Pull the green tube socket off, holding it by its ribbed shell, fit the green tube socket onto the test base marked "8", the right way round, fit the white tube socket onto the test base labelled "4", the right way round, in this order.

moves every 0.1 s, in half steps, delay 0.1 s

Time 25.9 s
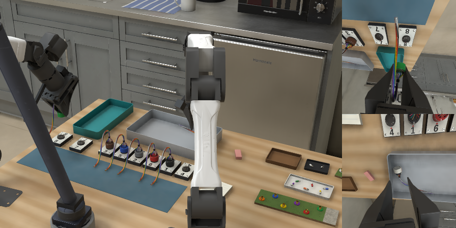C528 R522677555509600500406509534038 L422671570532580550418497557024

L496552501
L499536503
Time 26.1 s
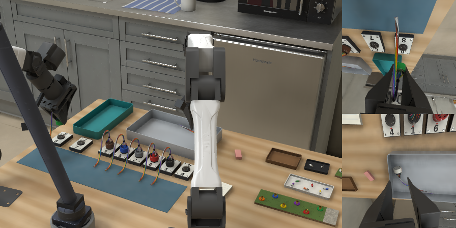C528 R522677555509600500406509534038 L421677570532580551418497557024

hold
L497512499
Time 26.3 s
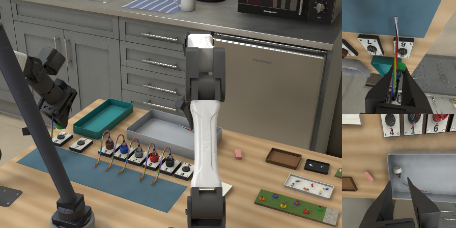C528 R522677555509600500406509534038 L421680570532579551417497556024

hold
L496510500
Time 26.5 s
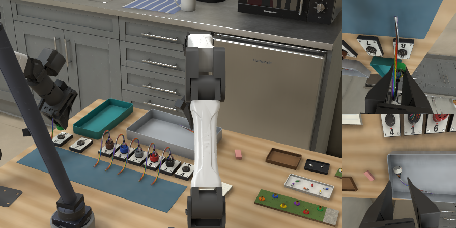C528 R522677555509600500406509534038 L421681570532580551417497556024

L496516500
L494524500
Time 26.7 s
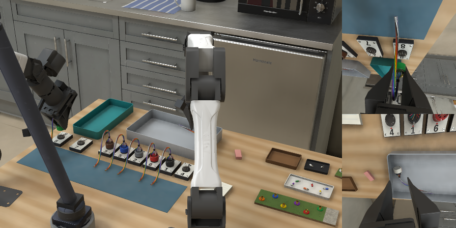C528 R522677555509600500406509534038 L421681570532580551417497556024

L492528501
L493528503
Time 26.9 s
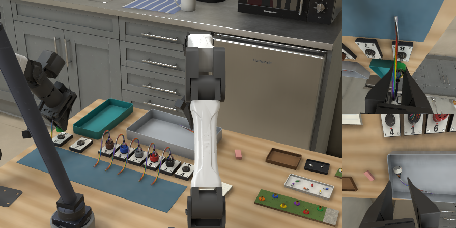C528 R522677555509600500406509534038 L420683570532580551418497556024

L494520502
hold
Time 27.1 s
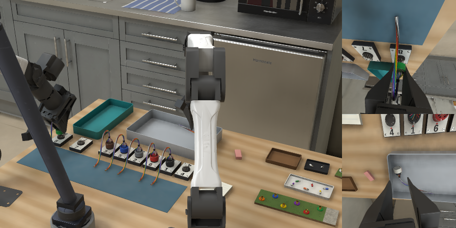C528 R522677555509600500406509534038 L420685570532580551417497556024

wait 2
L499508498
L501508497499502498500
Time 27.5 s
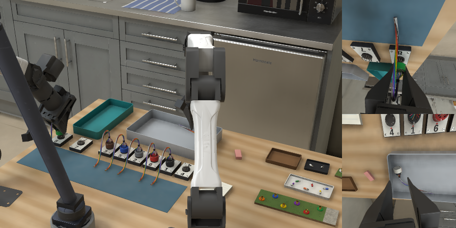C528 R522677555509600500406509534038 L420685570532580551417497556024

L501512497
L501514497
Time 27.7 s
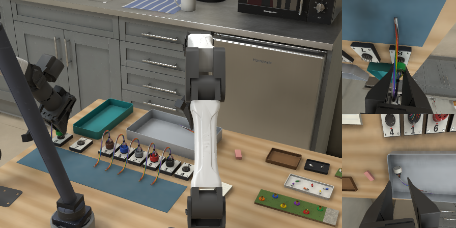C528 R522677555509600500406509534038 L420686570533579551418498557024

hold
L495514493
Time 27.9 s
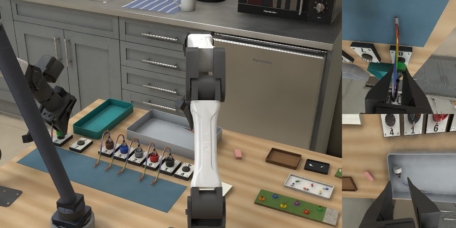C528 R522677555509600500406509534038 L420686570533579551418498557024

L488526481491500506500
L479542465483500511500
L469556450476500516500
L459568437469500519500
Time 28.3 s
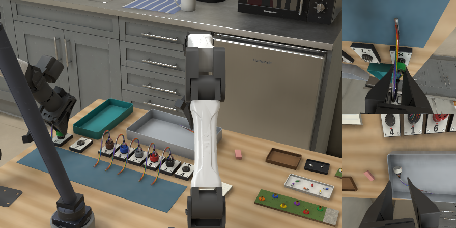C528 R522677555509600500406509534038 L420686570533579551418498557024

L458568433467500520500
hold
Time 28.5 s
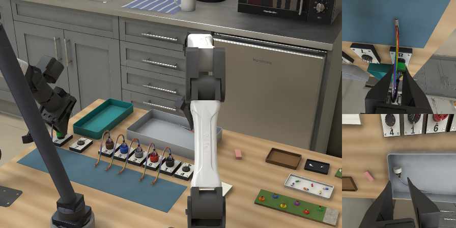C528 R522677555509600500406509534038 L420687570533579551418498557024

hold
L437594392451500533500
L414618351433500547500
L391632320419500556500
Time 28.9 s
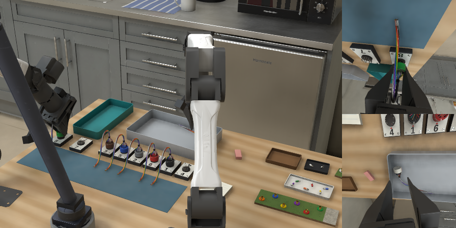C528 R522677555509600500406509534038 L420688569533580550418498557024

L371638291408500561500
L364634281404500560500
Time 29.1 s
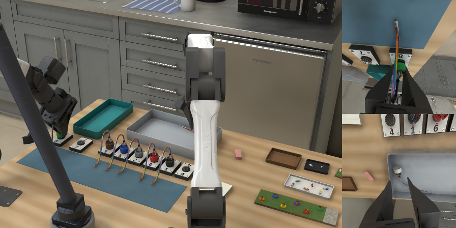C528 R522677555509600500406509534038 L420689568531582549418497557024

L362630282404498560500
hold
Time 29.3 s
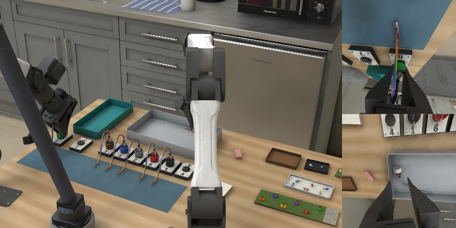C528 R522677555509600500406509534038 L420690568530582548418497557024

L364624281
hold
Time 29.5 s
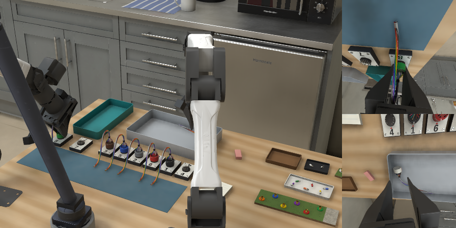C528 R522677555509600500406509534038 L420691568530582548418497557024

hold
L377610308415498556500
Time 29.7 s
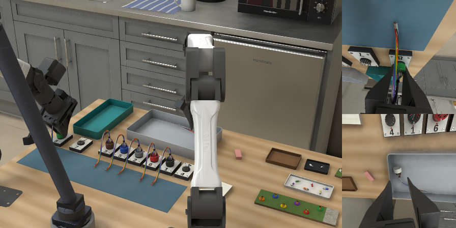C528 R522677555509600500406509534038 L420689569531581550418496557024

L389596331425498550500
L397588347433498547500
L405584359435498543500
L404592358434498544500
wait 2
L430576390451500533500
L453556426466500522500
L474528461483500511500
L496496491499500503500
L518464519512500493500
L533436545526500485500
L537430548527502482500
L538432547
hold
L537432548527500482500
hold
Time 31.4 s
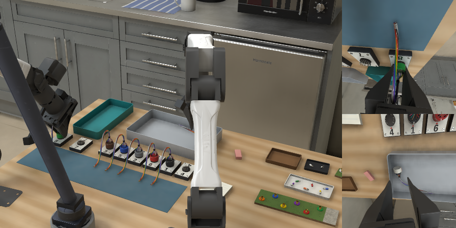C528 R522677555509600500406509534038 L420688570531580552417495556024

hold
R504524500493500499497 L522466523513502490500
R509546501488500498500 L507494501503502497508
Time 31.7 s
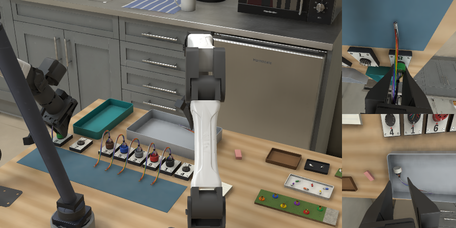C528 R523677555509600500407509534037 L420688570531580552418495556024

R511562500487500499500 L504500499499500498500
R514564503487500499500 L504500499499500498518
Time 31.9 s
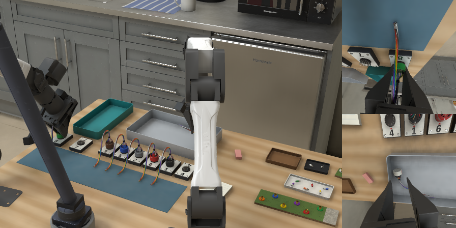C528 R523681555509599496406510534035 L420688570531580552418495556024

R518556501
R519552499 L504496499
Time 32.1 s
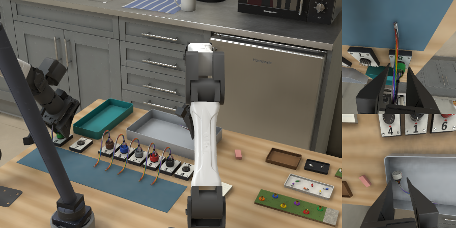C528 R524686555509599492407511534035 L420688570531580551418496556042

R520544501500500500497 L503480497
R516544498 L501460493
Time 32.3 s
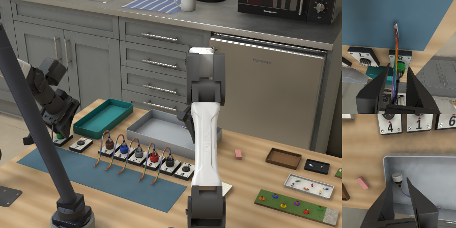C528 R525689556509599492407511534035 L420688570531580551418495556042

R513532495497500499500 L501434491
L501414491
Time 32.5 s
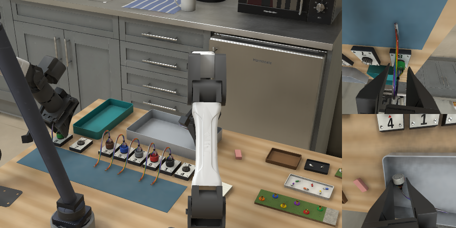C528 R526693556509599493407511534032 L420685569530581550418496556042

L499404492
R506510498 L494402490
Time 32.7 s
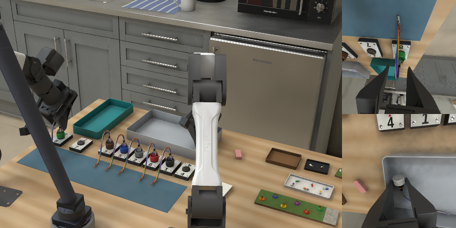C528 R526693555509599493407511534032 L419678568531580551418496556042

L493412488
L495430487
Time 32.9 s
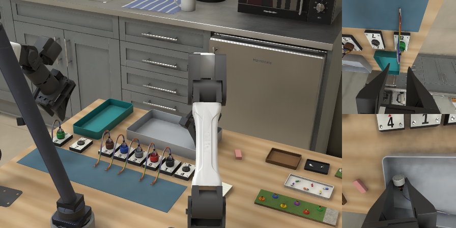C528 R526693555509599492407511534032 L418669567531580551417496556042

L498456490
hold
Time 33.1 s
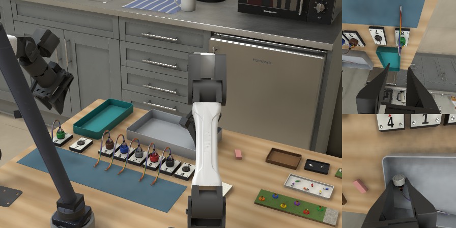C528 R526693555509599492407511534032 L418664566531580551418496556042

hold
hold
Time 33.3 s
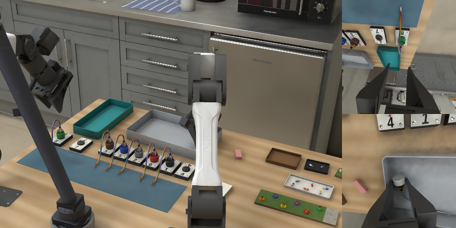C528 R526693555509599492407511534032 L418664566531581551418496556042

R506510498497500499468 L502488499
hold
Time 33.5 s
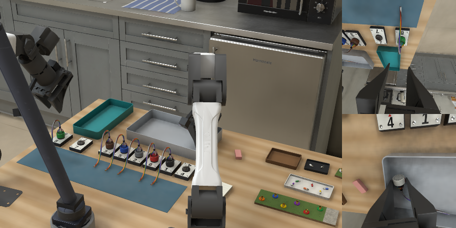C528 R526693555509599492407511534028 L418664566531581551418496556042

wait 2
R502506499
R486490503
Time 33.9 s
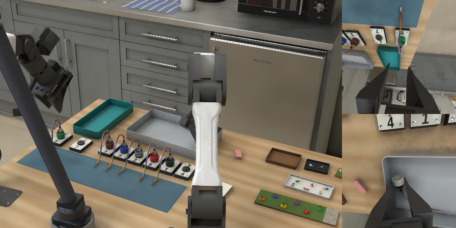C528 R526693555509599492407511534024 L418663566531581551418496556042

R470472510498500501500
R452476519
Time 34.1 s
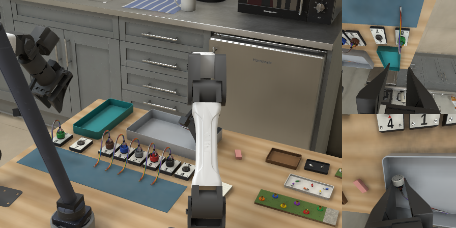C528 R525692555509599492407511534024 L418663566531581551418496556042

R441498524
R453526517
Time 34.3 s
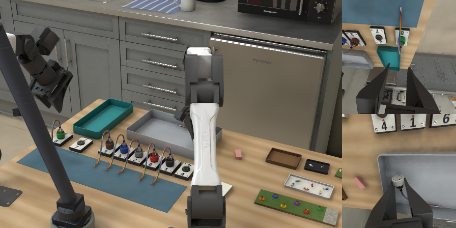C528 R521689558509599493407511534024 L418663566531580551418496556042

R471542508498500501500
R486534502
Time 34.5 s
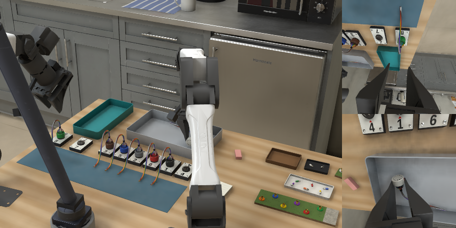C528 R517691559509599492407511534024 L418663566531580551418496556042

hold
hold
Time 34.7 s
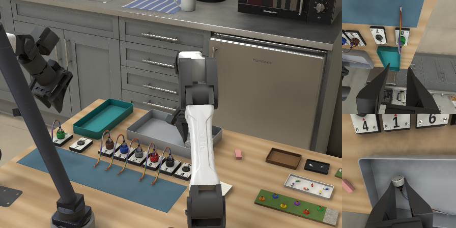C528 R516693560509599493407511534024 L418663566531580551417496556042

R494512496496500501510
R494512496496500501508
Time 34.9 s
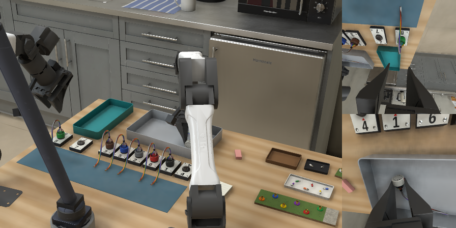C528 R516693560509599493407511534024 L418663566531580551418496556042

hold
hold
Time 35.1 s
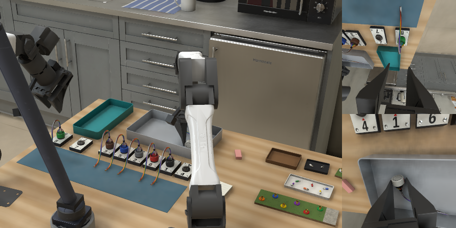C528 R516693560509599493406511534032 L418663566531580551418496556042

R495510498499500503500
R498504501504500516500
